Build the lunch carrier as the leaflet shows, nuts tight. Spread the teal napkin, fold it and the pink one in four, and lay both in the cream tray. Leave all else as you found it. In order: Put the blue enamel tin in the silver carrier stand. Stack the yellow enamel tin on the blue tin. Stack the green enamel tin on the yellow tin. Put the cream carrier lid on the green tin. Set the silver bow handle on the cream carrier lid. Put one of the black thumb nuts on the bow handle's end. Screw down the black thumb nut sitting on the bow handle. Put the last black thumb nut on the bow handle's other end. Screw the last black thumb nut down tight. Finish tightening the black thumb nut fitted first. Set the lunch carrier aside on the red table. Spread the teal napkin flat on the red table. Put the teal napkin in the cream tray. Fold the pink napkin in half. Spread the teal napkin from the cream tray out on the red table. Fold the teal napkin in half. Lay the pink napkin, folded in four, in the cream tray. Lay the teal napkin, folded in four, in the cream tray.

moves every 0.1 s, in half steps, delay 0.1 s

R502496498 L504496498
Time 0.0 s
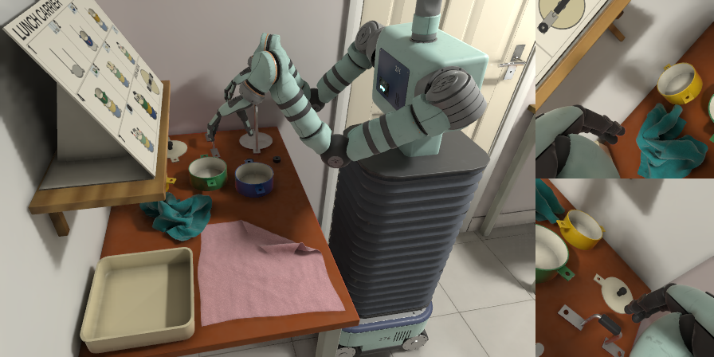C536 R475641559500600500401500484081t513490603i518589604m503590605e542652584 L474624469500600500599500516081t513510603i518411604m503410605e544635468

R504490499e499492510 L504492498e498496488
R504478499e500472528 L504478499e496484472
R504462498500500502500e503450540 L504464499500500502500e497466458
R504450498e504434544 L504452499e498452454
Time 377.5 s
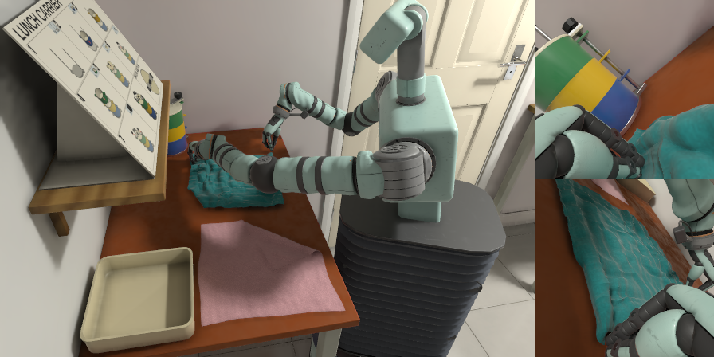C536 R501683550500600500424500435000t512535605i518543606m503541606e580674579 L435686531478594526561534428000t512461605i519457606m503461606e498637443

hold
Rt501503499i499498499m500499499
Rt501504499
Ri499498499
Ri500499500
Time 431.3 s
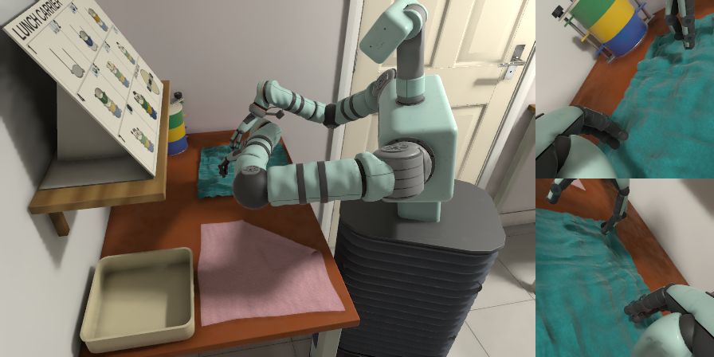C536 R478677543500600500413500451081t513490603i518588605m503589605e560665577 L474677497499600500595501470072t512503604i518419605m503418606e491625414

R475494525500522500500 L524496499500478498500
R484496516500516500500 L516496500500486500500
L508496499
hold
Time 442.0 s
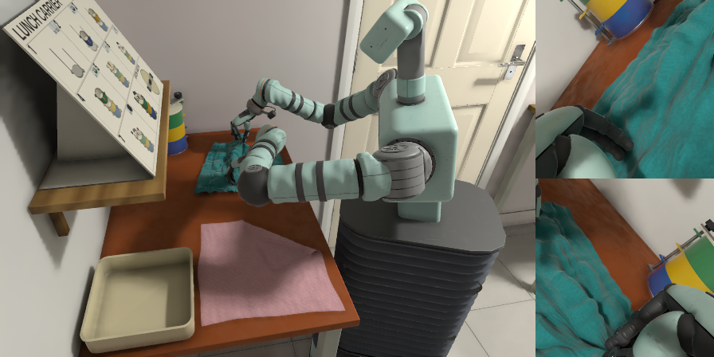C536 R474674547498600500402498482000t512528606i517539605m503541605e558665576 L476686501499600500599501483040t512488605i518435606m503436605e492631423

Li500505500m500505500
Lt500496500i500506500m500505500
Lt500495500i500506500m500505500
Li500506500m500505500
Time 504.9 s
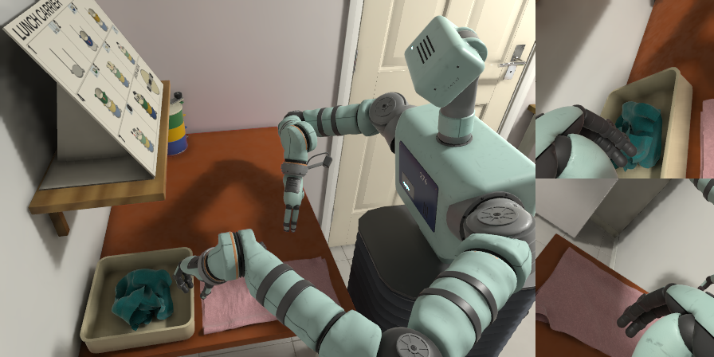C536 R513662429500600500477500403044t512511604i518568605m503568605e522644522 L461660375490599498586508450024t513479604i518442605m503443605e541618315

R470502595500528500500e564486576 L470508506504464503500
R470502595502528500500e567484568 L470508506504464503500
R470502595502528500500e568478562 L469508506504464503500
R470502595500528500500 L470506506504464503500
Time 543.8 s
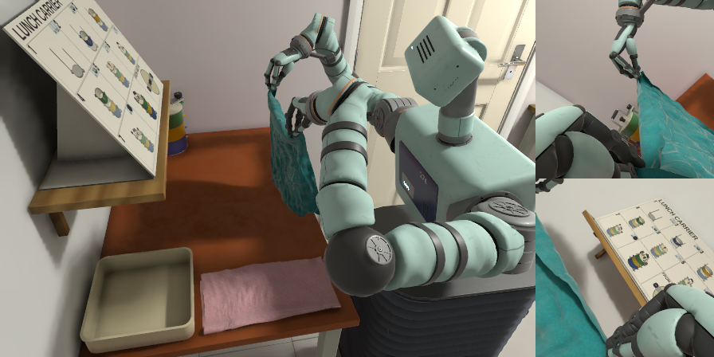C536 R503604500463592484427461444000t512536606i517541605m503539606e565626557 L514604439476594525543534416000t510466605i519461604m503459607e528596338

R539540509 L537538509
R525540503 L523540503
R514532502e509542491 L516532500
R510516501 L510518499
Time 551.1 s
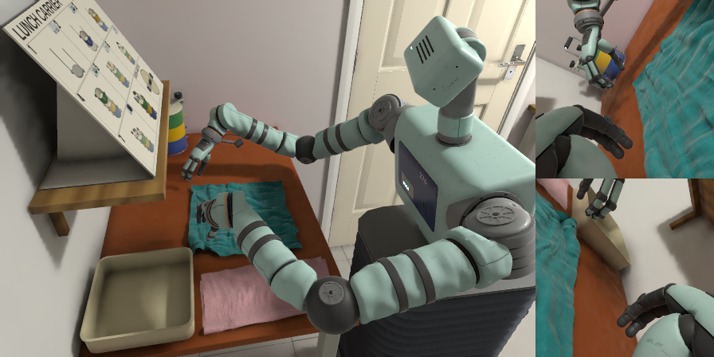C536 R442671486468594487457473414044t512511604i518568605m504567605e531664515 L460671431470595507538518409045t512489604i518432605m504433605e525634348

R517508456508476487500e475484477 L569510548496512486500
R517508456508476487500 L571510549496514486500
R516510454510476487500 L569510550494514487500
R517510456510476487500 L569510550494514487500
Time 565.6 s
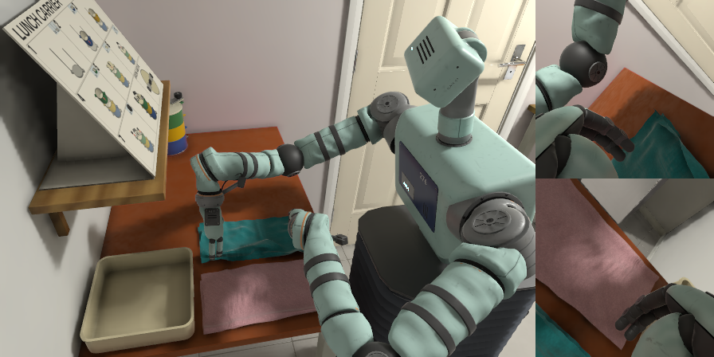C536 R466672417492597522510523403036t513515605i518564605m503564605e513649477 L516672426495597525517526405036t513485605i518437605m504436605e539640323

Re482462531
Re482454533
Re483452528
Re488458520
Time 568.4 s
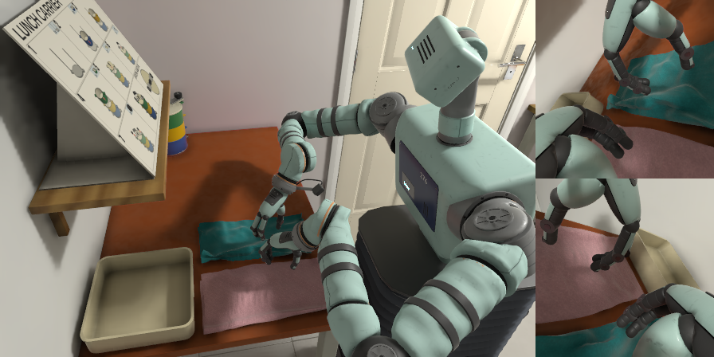C536 R499673430499600500424499435044t512511605i518568605m503568605e520644518 L506673404498600502594502465044t513489604i518433605m504432605e538633321

L502498500500498500500
hold
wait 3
R502498500
R504498498
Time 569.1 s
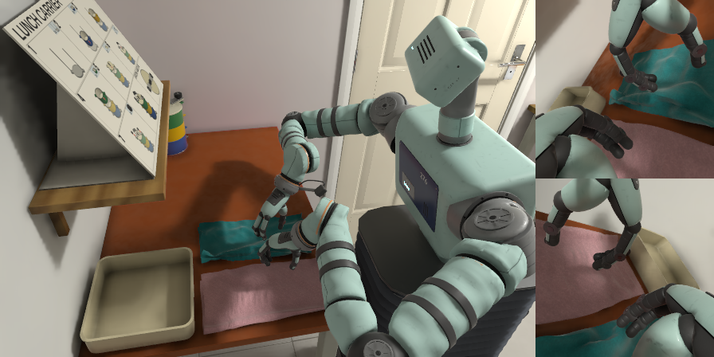C536 R500673431499600499422499438044t512511605i518568605m503568605e520645518 L505673404499600500595501469044t513489604i518433605m504432605e537633322

R504498498
hold
hold
B501504500
B505516501
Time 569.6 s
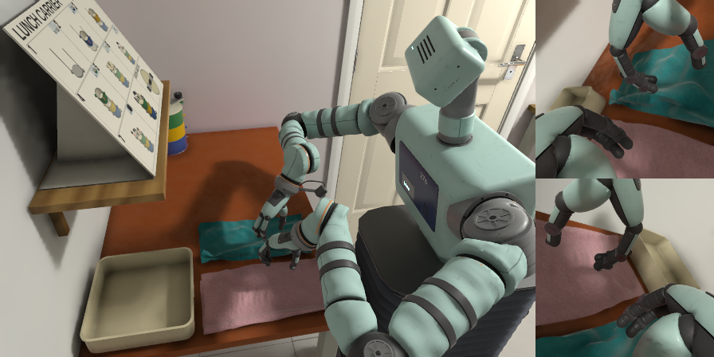C536 R500673430499600499422499438044t512511605i518568605m503568605e520645518 L505673404499600500595501469044t513489604i518433605m504432605e537633322

B511530502
B514540502
B514542503
B512535502
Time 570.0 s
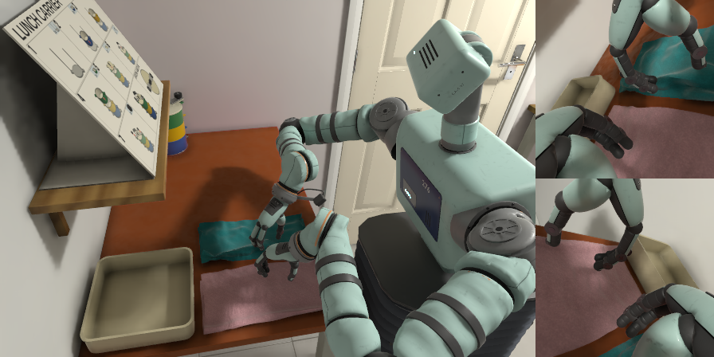C536 R498673418499600499422499438044t512511605i518568605m503568605e517645505 L503673392499600500595501470044t513489604i518433605m504432605e536633310

B507520501
hold
hold
hold
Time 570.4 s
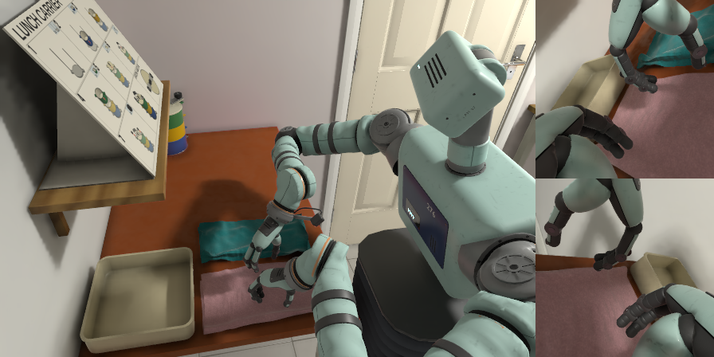C536 R496673406499600500422499437044t512511605i518568605m503568605e515645496 L501673380499600501595501470044t513489604i518433605m504432605e533633300

hold
hold
hold
hold
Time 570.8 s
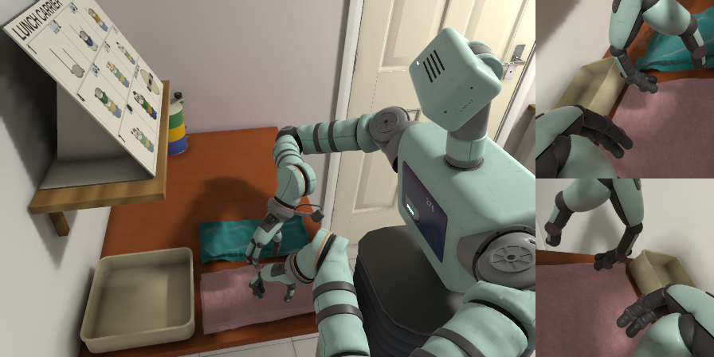C536 R496673407499600499422499437044t512511605i518568605m503568605e515645496 L501673381499600500595501470044t513489604i518433605m504432605e534633300

hold
R502512502 L503512506
R500530500 L501530506
R500540500 L499540506
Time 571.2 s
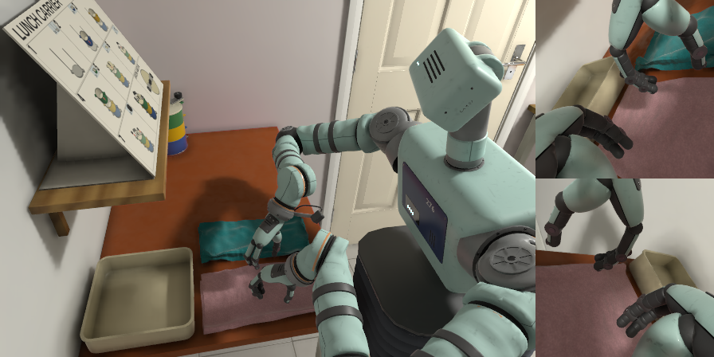C536 R496674408499600499422499437044t512511605i518568605m503568605e516646495 L501674381499600500595501470044t513489604i518433605m504432605e534634300

R500542500 L499542508
R502536502 L501536506
R504526501 L502526504
R502518500 L502518502
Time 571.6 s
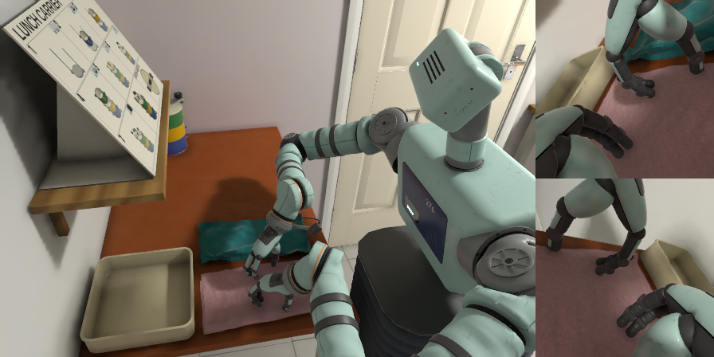C536 R496683408499600500422499437044t512511605i518568605m503568605e519651496 L500683383499600500595501470044t513489604i518433605m504432605e535641302

R502514500 L502514500
R502506500 L500506500
hold
L500502500
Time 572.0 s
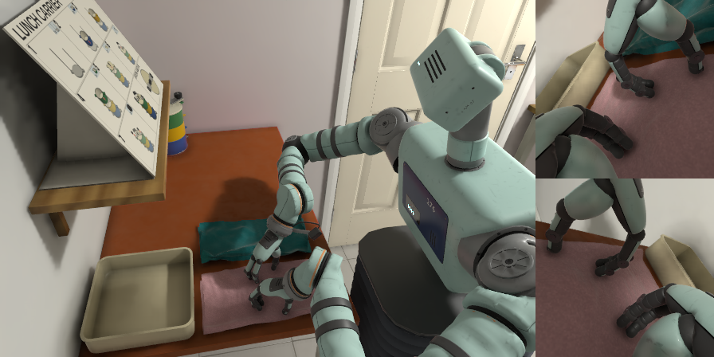C536 R496686408499600500422499437044t512511604i518568605m503568605e520653496 L500686383499600500595501470044t513489604i518433605m504432605e536643302

hold
R500504500500502500500t501504500i500497500m500498500 Lt500497500i500503500m499502500
Rt501506500i500495500m500495500 Lt500495500i500505500m500504500
hold
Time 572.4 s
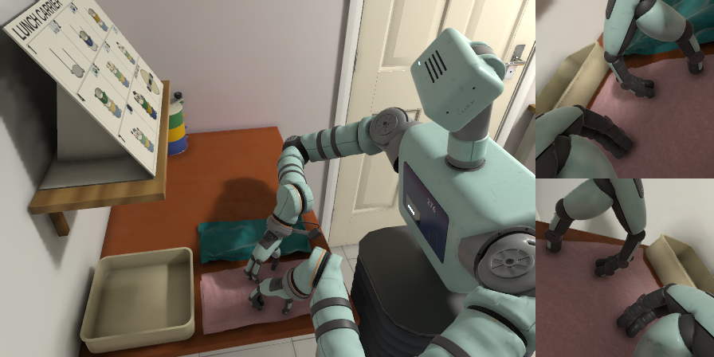C536 R496686408499600500422499438043t512511604i518567605m503567605e520653496 L500686383499600500595501470043t512489604i518434605m503433605e536643302

Ri500495500m500496500 Lt500495500i500505500m500504500
Rt501505500i500495500m500496500 Lt501495500i500505500m500504500
Ri500495500m500496500 Lm500504500
Rt501505500i499495500m500496500 Li499505500m500504500
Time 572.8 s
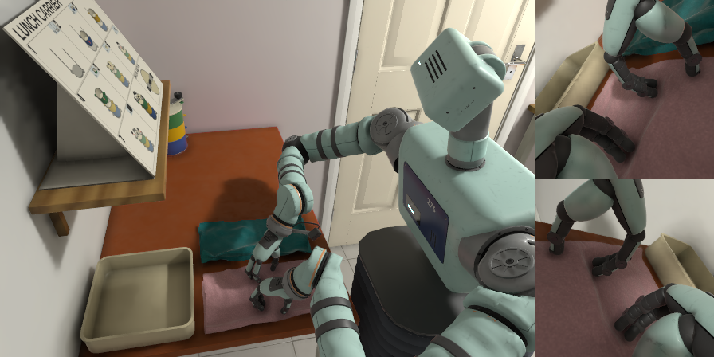C536 R496686408499600500422499438036t512514605i518563605m503562605e520653496 L500686383499600500595501470035t512485604i518437605m504438605e536643302

Ri499494500m500496500 Lt500496500i499505500m500504500
Rt500505500i499494500m500496500 Li499506500m500504501
Rt500505500i500493500m500496501 Lt500496500m500504500
Rt500505500i500492499m500496500 Lt500496500i500502499m500504500
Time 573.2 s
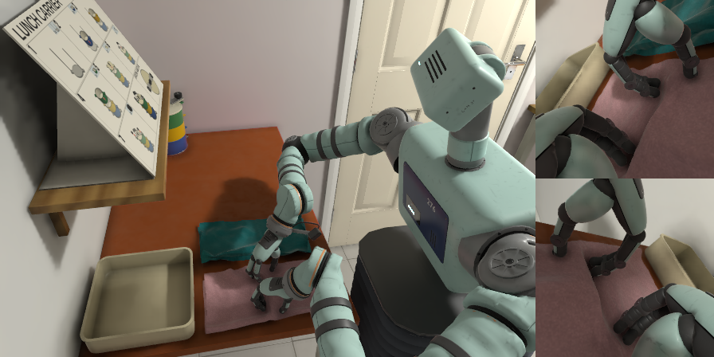C536 R496686407499600499422499438029t512517605i518560606m503557605e520653496 L500686383499600501595501470029t512483604i518439606m504442605e536643302

Rt500505500i500497499m500495500 L502504498498500498500t500496500m500505500
Rt501505500m500494500 Lt500496500m500505500
Rt501506500 Lt500496500i499501500m500505500
Rm500495500 Lt500496500i500499500m500505500
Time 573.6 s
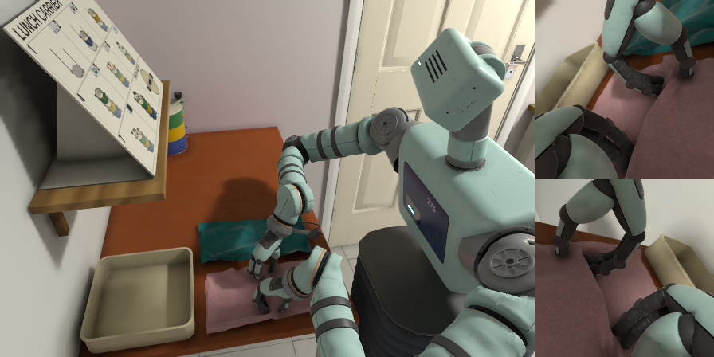C536 R496686408499600499422499438021t512520605i518556605m503552605e520653496 L500686383499600500595501470023t512480604i518440605m504447605e536643302

Rt500506500m500494500 Lt500496500m500505500
Rt500506500 Lt500495500i500499500m500505500
Rt500506500m500494500 Lm500505500
Rt500506499m500494499 Lt500495500m500505500
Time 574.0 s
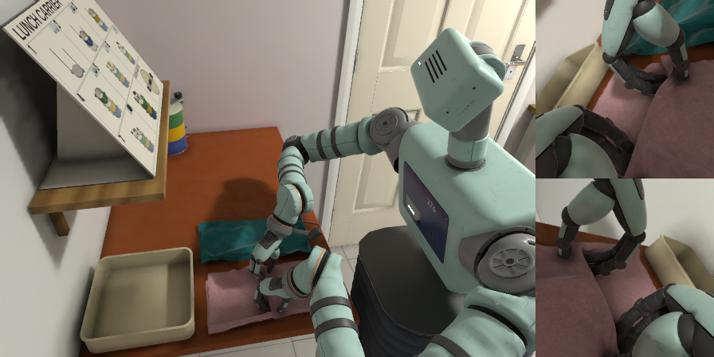C536 R496686407499600500422499438013t512526605i518556605m503547606e520653496 L500686383499600500595500470019t512477605i518439605m504451606e536643302

Rt501506499m500494499 Lt500495500m499500500
Rt501506500m500499500 L502504498t500495500m500499500
Rm500501500 Lt500494500
Rt500501500m500499500 Lt500494500
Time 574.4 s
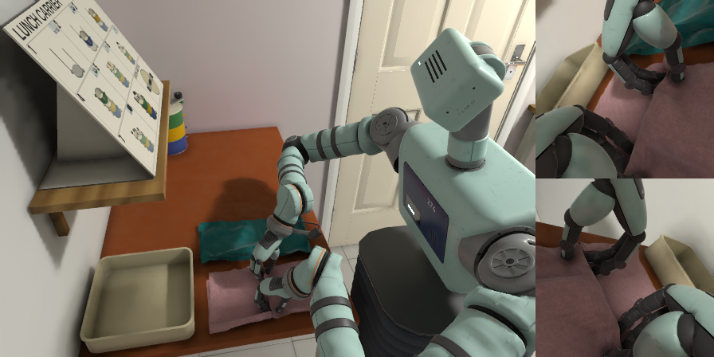C536 R496686407499600500422499438008t512530605i518556605m503544606e520653496 L501686383499600500595500470015t512473605i518439605m504452606e536643302

Rt501505498i500496499m500496499 Lt500494499
Rt501509497i499493499m500494498 Lt500497499m500501499
Rt501509497 Lt501494498i500503500m500503499
Lt501491497i500505499m500504498
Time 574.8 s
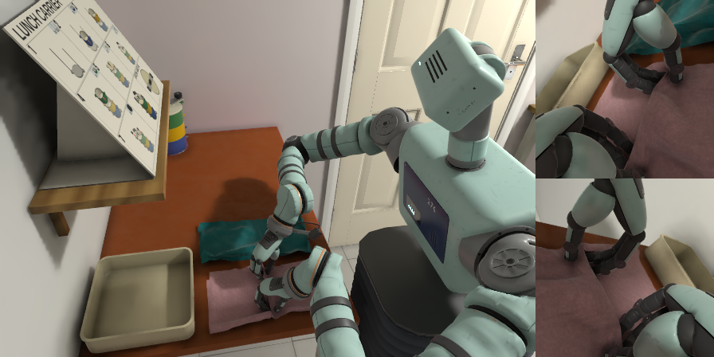C536 R496686407499600500422499438003t513532604i518552604m503543605e520653496 L501686383500600500595500470011t512469605i518439605m504451605e536643302

Rm501496499 Lm500504499
hold
hold
Lt500497499
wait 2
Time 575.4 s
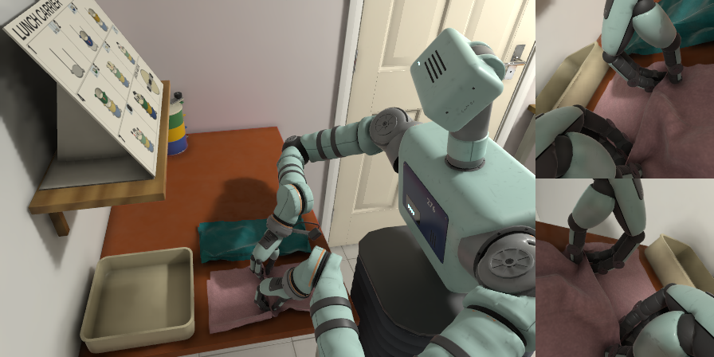C536 R496686408499600499422499438001t514532604i517550604m504542605e520653496 L500687383499600500595501470003t513464603i518444604m504453605e536643302

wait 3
Li500501500
hold
hold
R502488500 L502486498
R502472500 L502468498
R502456500m500495498 L502454498t500497499m500503499
R502450502 L504452499500500502500
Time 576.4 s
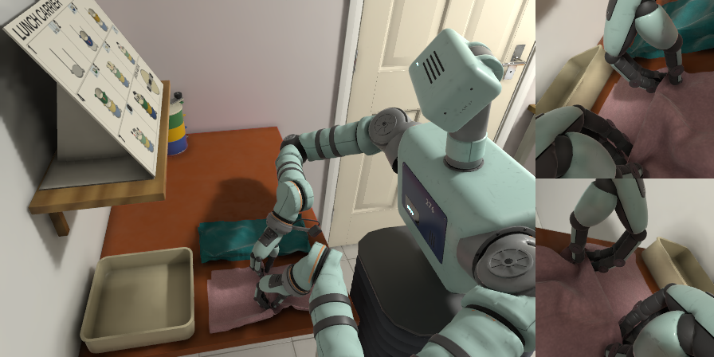C536 R496683407499600500422499438000t514534604i517550604m504543606e519652496 L500682383500600500595500470002t514463603i518444604m504453605e535641302

R504456501 L504456501
R504466499 L502464500
R502478500 L502480500i500501500
L502492500
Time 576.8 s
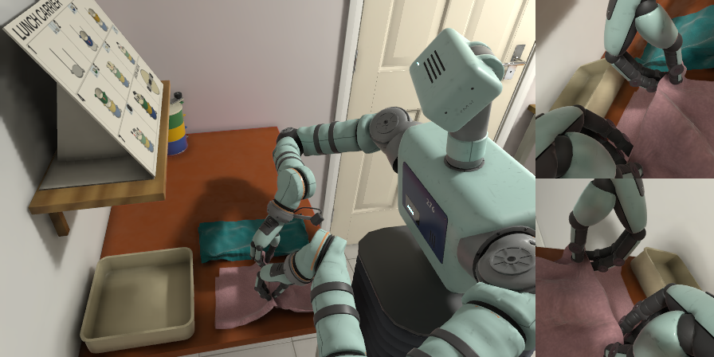C536 R496674408499600500422499438000t514534604i517550604m503542606e516646495 L500674383499600500595501470002t514463603i518444604m504454605e533635302

Ri500498499
Lt500497499
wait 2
Lm500503499
L502498498
hold
L502498500t499497499
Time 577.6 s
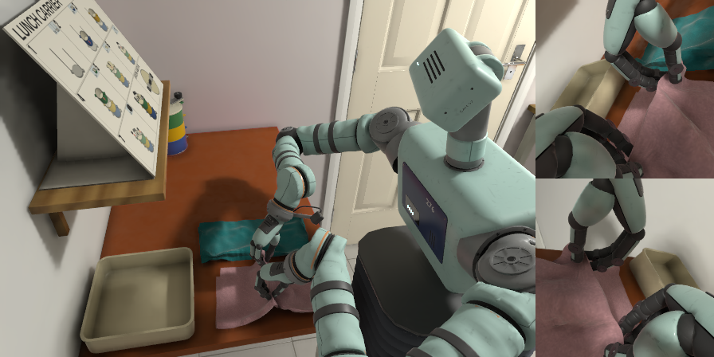C536 R496674408499600500422499438000t514534604i517550604m503542606e515645495 L500674383499600500595501470001t514463603i518445604m504454605e533635302

hold
hold
R500482500499500504500 L500482500500500502500
R496464501499498506500 L496464499499500506500
R494448499499498508500 L494446499499500508500
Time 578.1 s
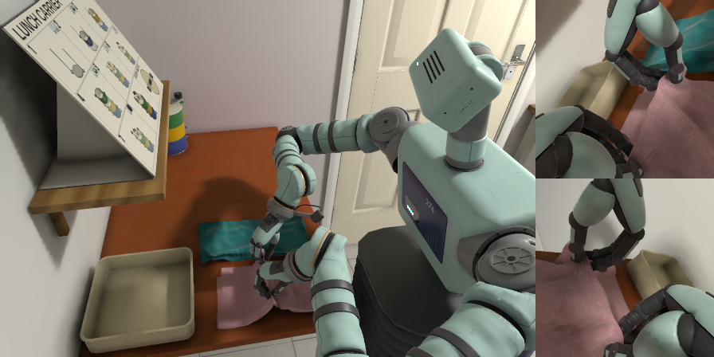C536 R495672408497600499422497438000t514534604i517550604m503542606e515645496 L500672383497600500595502470001t514463603i518445604m504454605e533634302

R492436499497500510500 L492434499499500510500
R490428499498500512500 L490430499498500512500
R490428497498500512500 L490428499498498512500
R486428498498500512500 L486428498498498512500
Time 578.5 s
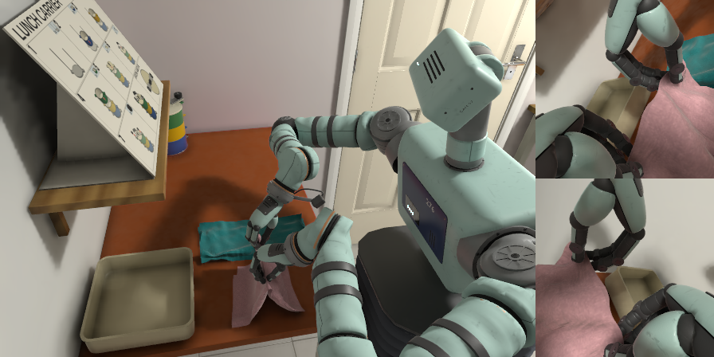C536 R493658407489599497423490437000t514534604i517550604m503542606e512637495 L497658383489599498595510470001t514463603i518445604m504454605e531625302

R479430497498500514500 L480430499498500514500
R471434498498500516500 L473434497496500517500
R467440498498498518500 L467440496496500519500
R462452499497498525500 L462454499495500523500
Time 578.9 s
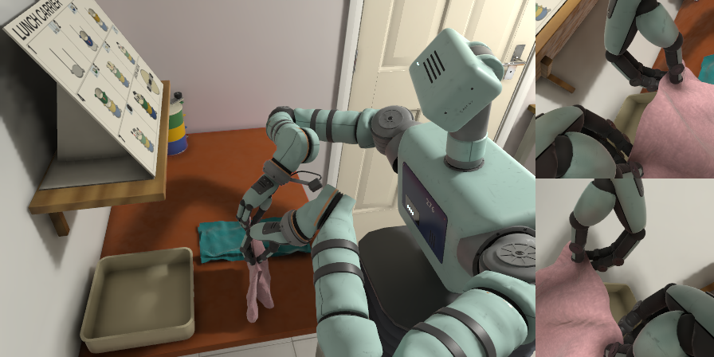C536 R487643407478598496424480437000t514534604i517550604m503542606e509628494 L491643382478598496593520470001t514463603i518445604m504454605e529616303

R458468501494500531500e504524501 L458468503496498529500
R456478504494500533500t499506498e509538505 L456478506494498535500
R454484506494500535500 L456484506495500537500
R454486506492500535500 L458484505494500535500
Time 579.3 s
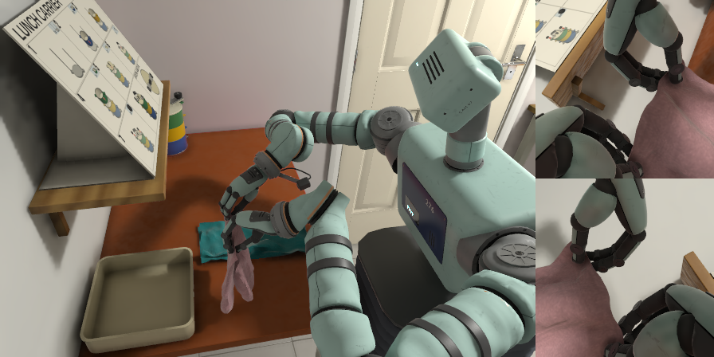C536 R476637407457590492431462438000t514534604i517550604m503542606e510631495 L481637382457590492587539470001t514463603i518445604m504454605e528616305

R458486503494500535500 L458486505494500533500
R458488501496500531500 L456488502496500531500
R455494498495500525500 L455492498497500525500
R455496496496500519500 L457494495496500519500
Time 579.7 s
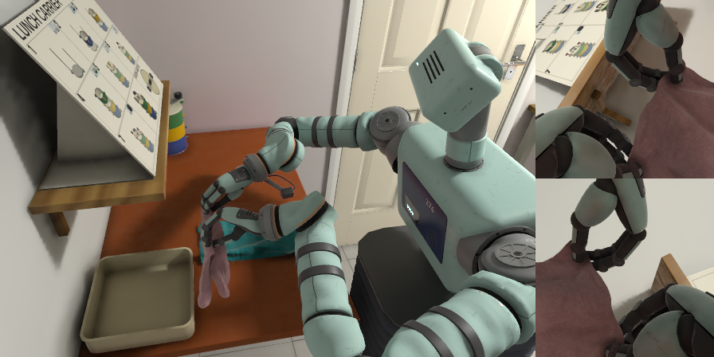C536 R465634407437577488443444440000t514534604i517550604m503542606e513637496 L470634383438577488576556468001t514463603i518445604m504454605e527621307

R457496493498500512500 L459498493498500514500
R461496493499500510500 L461498491499500510500e500498500
R463496491499500510500 L463498491499500508500t499497499e500494500
R463496491497500508500 L463496493499500508500e498498502
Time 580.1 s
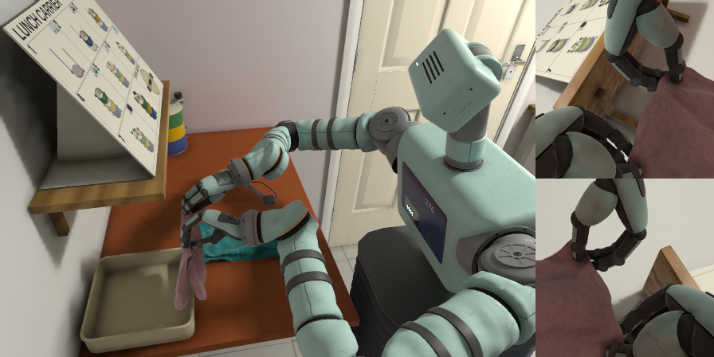C536 R455634406430571487448438441000t514534604i517550604m503542606e513640495 L460634381431571487571563467001t514463603i518445604m504454605e527622307

R463498493497500508500 L463496493499500508500e499500504
R467498494499500506500 L469498494499500508500i500501500e498500502
R475498495499500506500 L475498495499500506500
R490498497 L487496496
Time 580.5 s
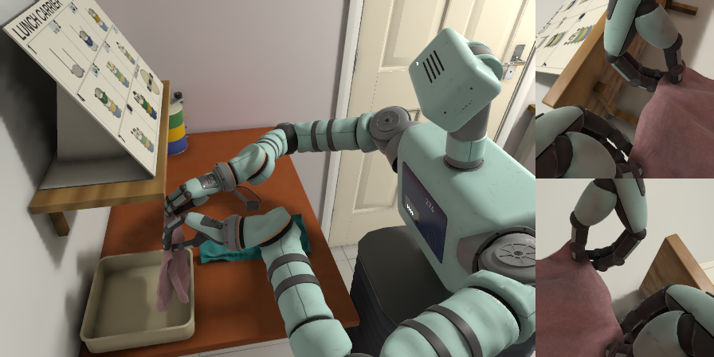C536 R447634404427567486451435442000t514534604i517550604m503542606e512640492 L452634380427567486567566466001t514463603i518445604m504454605e527621308

hold
L504496499t499496499
hold
hold
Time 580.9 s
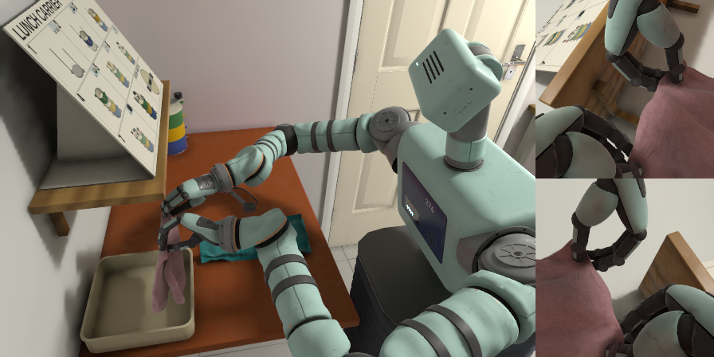C536 R446634404426566486452434442000t514534604i517550604m503542606e511641492 L450634379426566486567567466001t514462603i518445605m504454605e526621308

Li500502500m500504499
hold
R502496500
Lt499495498m500505498
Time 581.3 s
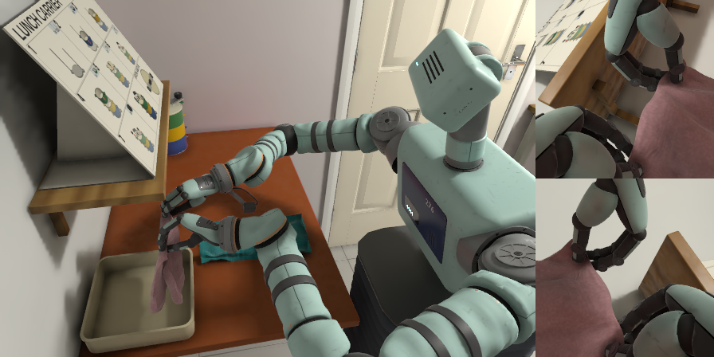C536 R446634404426566486452434442000t514534604i517550604m503542606e511641492 L450634379427566486567566466000t514463603i518446605m503454606e526621308

Li500502499
hold
hold
hold
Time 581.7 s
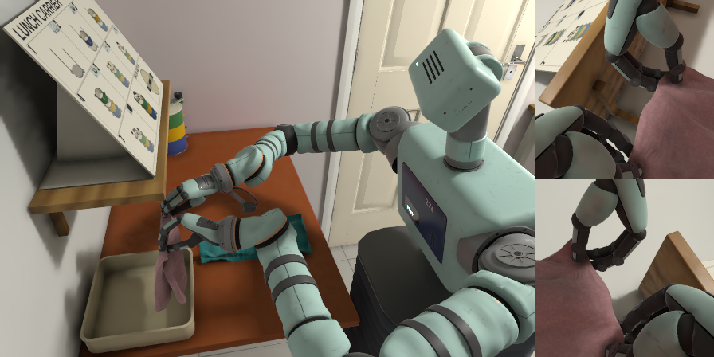C536 R445634404426566486452434442000t514534604i517550604m503542606e511641492 L450634379427566486567566466000t514463603i518446604m503454606e526621308

hold
hold
hold
hold
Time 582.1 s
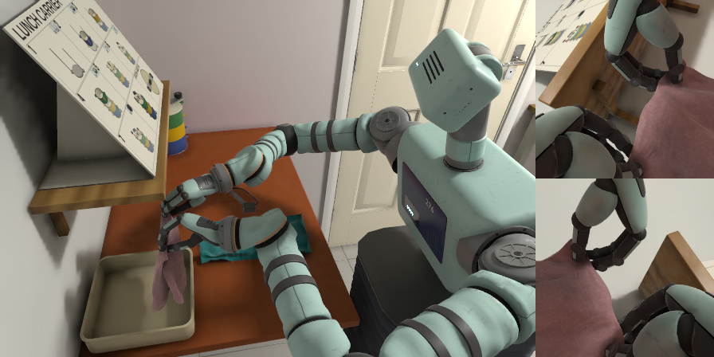C536 R445634404426566486452434442000t514534604i517550604m503542606e511641492 L450634379427566486567566466000t514463603i518446604m503454606e526621308

hold
hold
hold
hold
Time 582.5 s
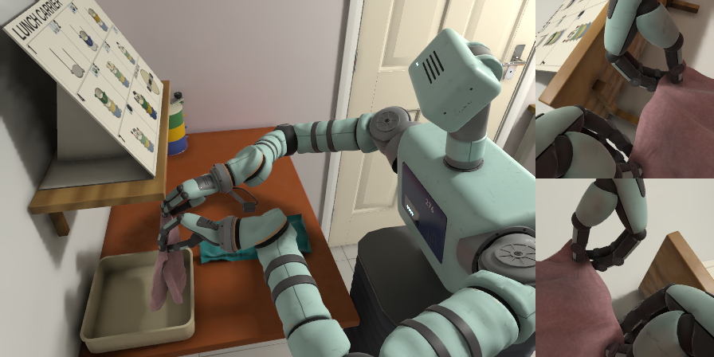C536 R445634404426566486452434442000t514534604i517550604m503542606e511641492 L450634379427566486567566466000t514463603i518446604m503454606e526621308

hold
hold
hold
R502512498501500494500 L504512499501500496500
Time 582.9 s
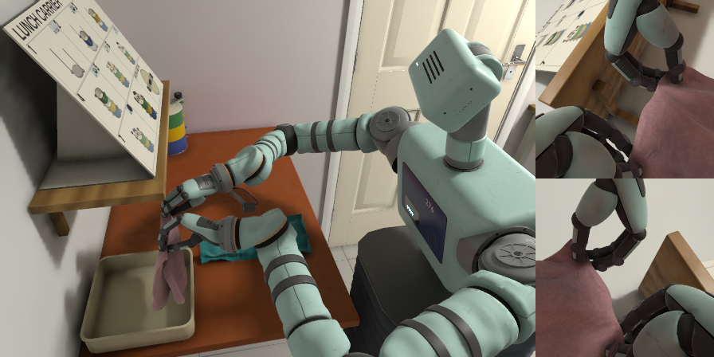C536 R445634404426566486452434442000t514534604i517550604m503542606e511641492 L450634379427566486567566466000t514463603i518446604m503454606e526621308

R504528498503500490500 L504528498503502492500
R506536497502500488500 L504536498502502488500
R508536499502500486500 L508536499502500486500
R512534500502500486500 L514536502504500485500
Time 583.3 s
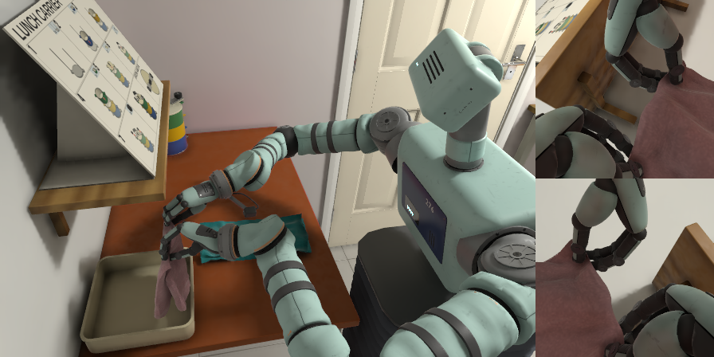C536 R446641403431572487447439441000t514534604i517550604m503542606e512642491 L451641379431572487571562467000t514463603i518446604m503454606e527623307

R514532502504500485500 L514532502504500485500
R504532499502500486500e498496500 L504530499502500486500e499502504
R492530497502500488500 L492530497500500488500e497500506
R477526495503500490500 L477528495501500490500e495502509
